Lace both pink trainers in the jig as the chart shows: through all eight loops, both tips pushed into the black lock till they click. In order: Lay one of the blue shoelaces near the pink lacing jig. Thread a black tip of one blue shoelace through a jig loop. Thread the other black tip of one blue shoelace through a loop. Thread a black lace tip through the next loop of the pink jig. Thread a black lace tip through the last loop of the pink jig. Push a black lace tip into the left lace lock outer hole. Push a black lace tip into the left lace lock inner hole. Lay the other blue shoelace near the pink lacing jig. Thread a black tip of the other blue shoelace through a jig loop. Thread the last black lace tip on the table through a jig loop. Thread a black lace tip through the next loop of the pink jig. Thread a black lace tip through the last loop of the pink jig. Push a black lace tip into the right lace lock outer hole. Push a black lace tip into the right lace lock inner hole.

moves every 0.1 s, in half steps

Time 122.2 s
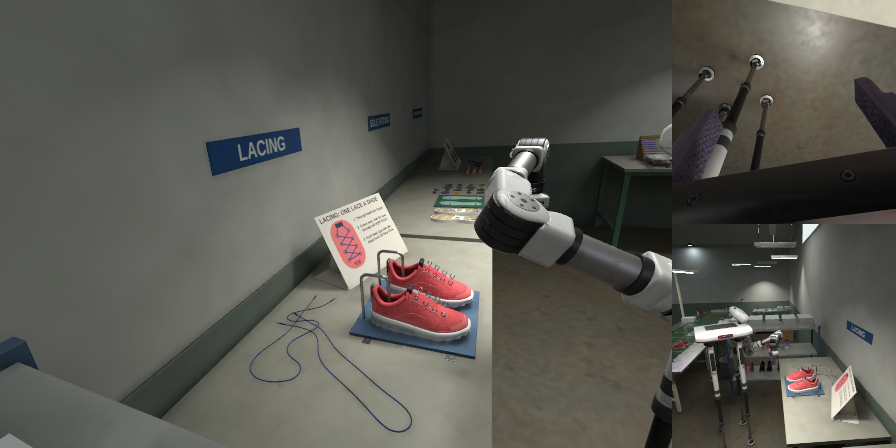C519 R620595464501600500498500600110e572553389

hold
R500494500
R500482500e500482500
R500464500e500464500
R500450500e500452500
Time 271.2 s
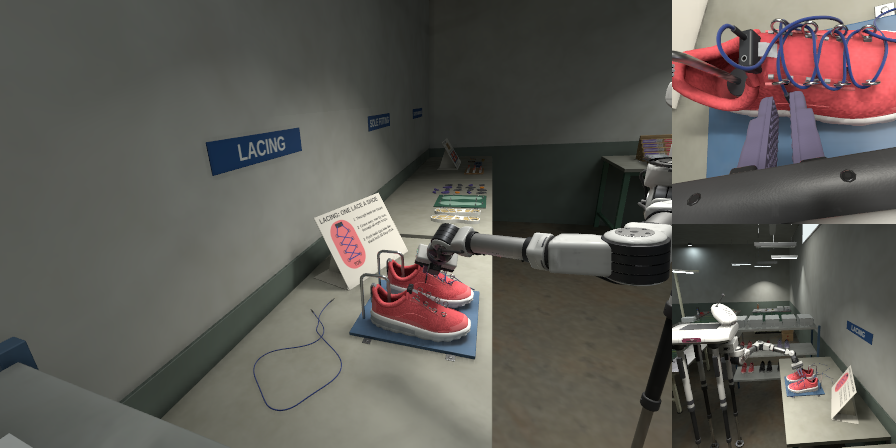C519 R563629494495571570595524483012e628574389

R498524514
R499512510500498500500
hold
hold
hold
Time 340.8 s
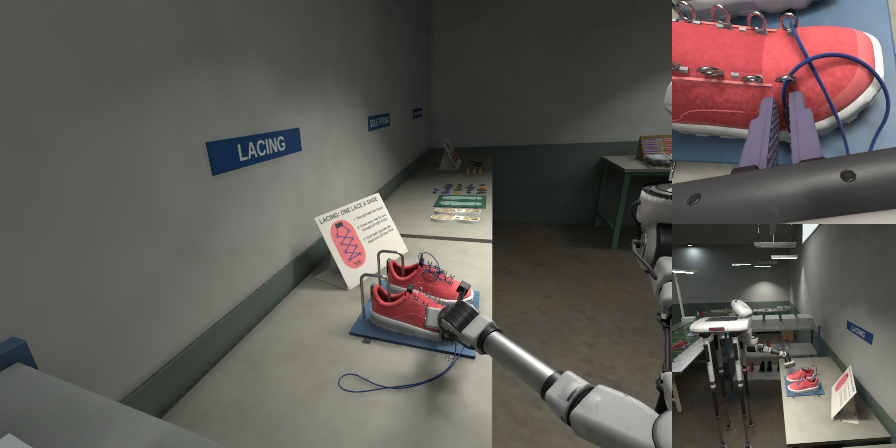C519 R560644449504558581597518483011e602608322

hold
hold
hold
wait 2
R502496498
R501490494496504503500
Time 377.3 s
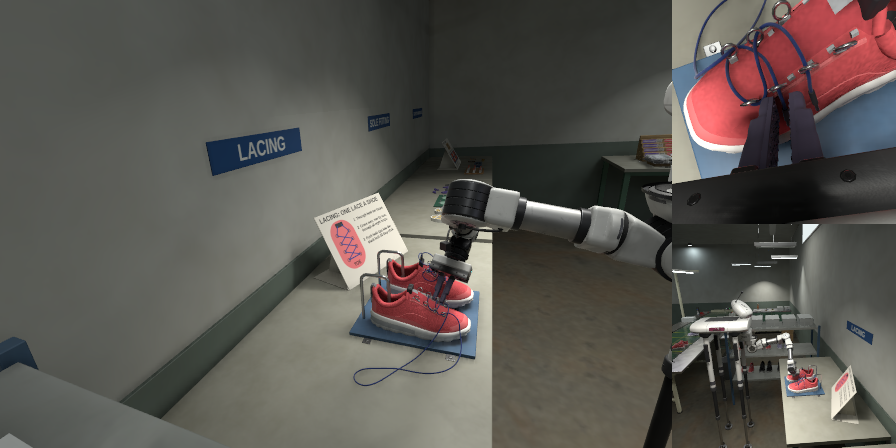C519 R564641467452572450419485557011e567553422

R495506495e502492502
R498502498e502494502
Re500498498
R498502498500500498489
hold
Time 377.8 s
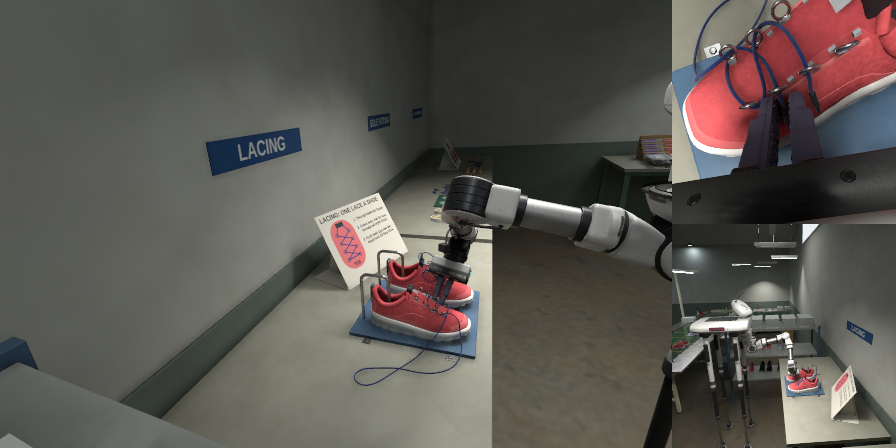C519 R564641467452572450419486558011e567552423

R498502498500500500500
hold
hold
R500502498
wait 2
R502496502500498500500
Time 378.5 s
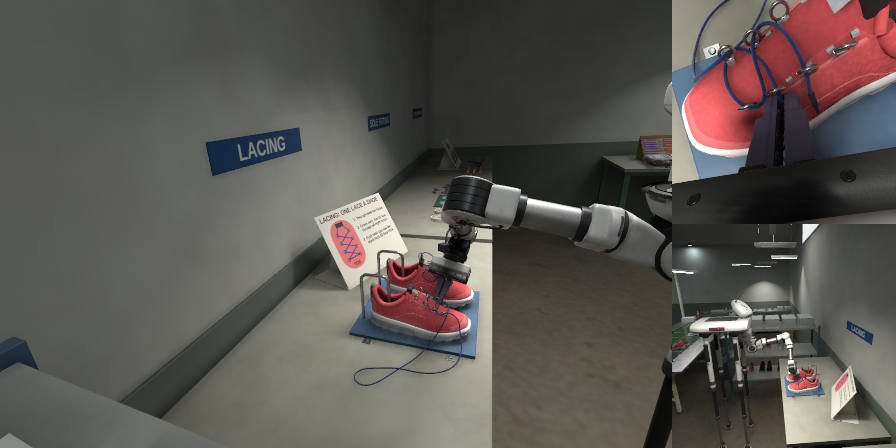C519 R563641467452572450420486558004e567552423

R505488505502494500500
R507476509512482498500
R508468511521468495500
R508462513533448493500
R508458515541432492500
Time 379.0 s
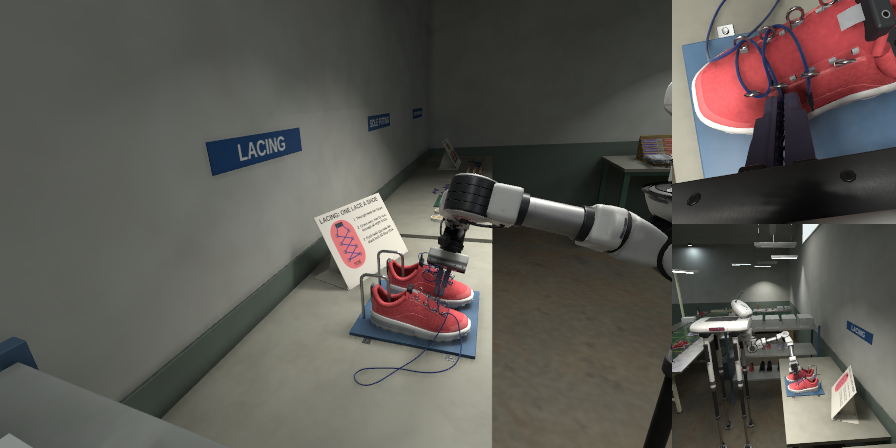C519 R565635469466580451408482535004e566550418

R506456511543426492500
R505458507541426492500
R500464498536422495500
R495468491530418498500
R492470485526418498500
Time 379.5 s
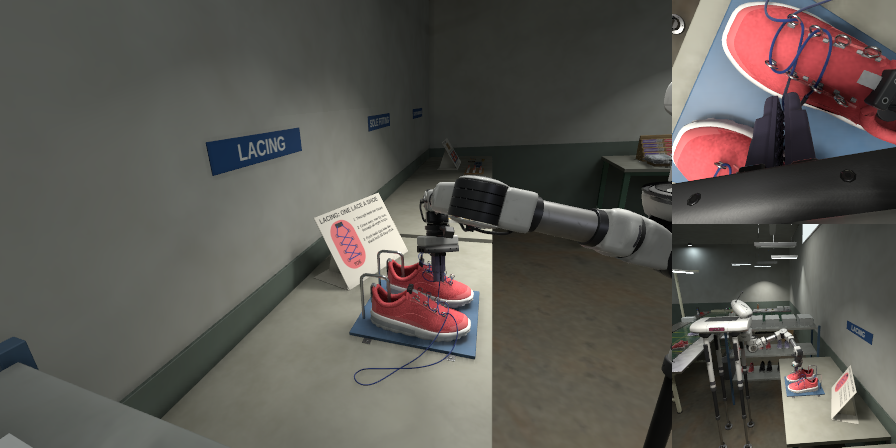C519 R566624470499595470409487462004e563547400

R491472483524418498500
R491476483524416496500
R490480485524414496500
R488492488522414497500
R488504490518412495500
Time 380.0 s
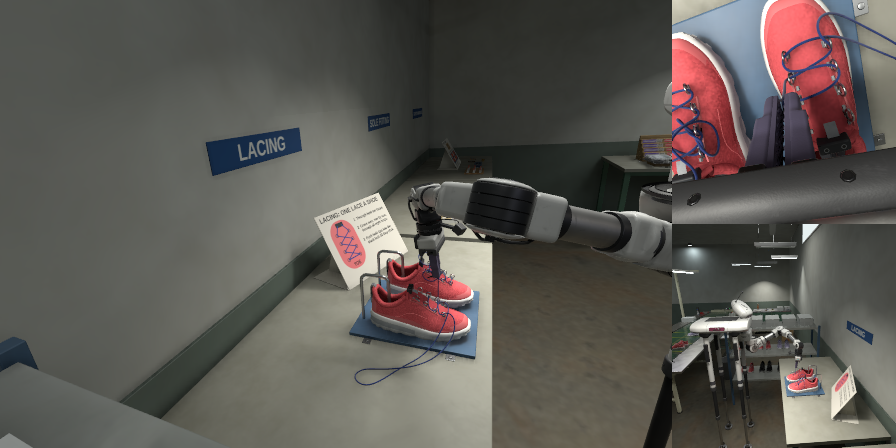C519 R563619466514599497462503408004e564544379

R489512492517416491500
R489516492517418491500
R487518492517416493500
R489518494518416495500e517504437
R489514496520418499500e517512437
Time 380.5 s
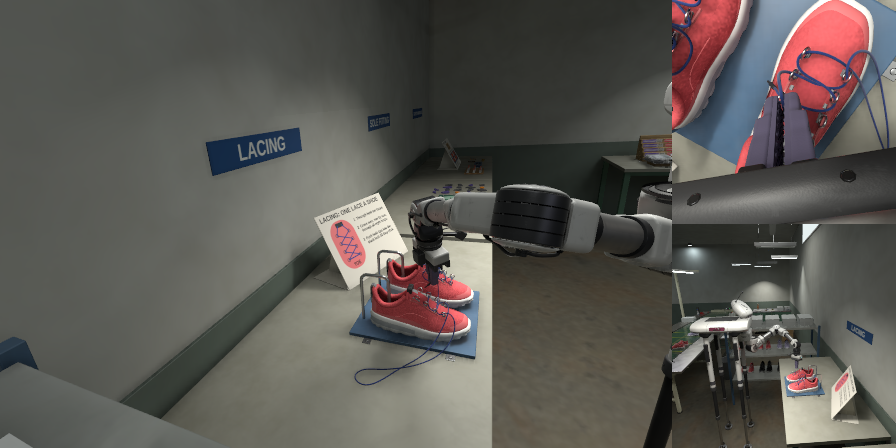C519 R560623464512596524537518409004e568545364

R491514495520420501500e520502444
R491514493521422503500e519504451
R491514493521426503500e517502461
R493516495517442504500e508512471
R495518495510464502500e499528482
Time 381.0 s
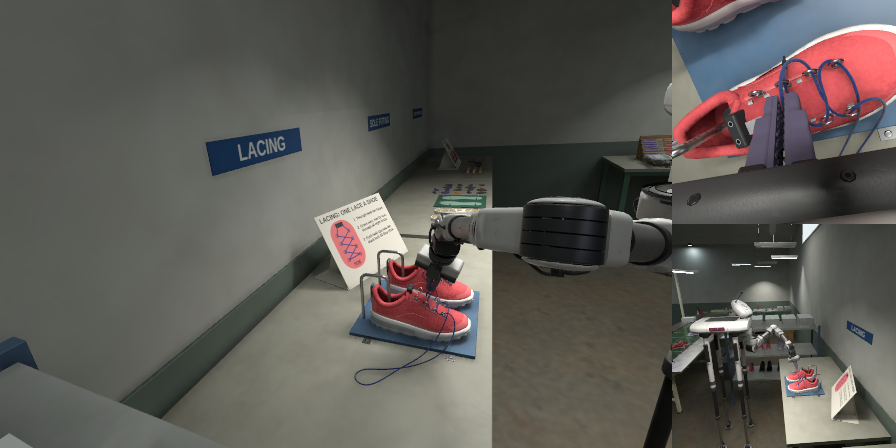C519 R558626463488590541583532454004e572546352

R495516497504482501500e496530488
R495512497
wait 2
R500500500
hold
R500502498
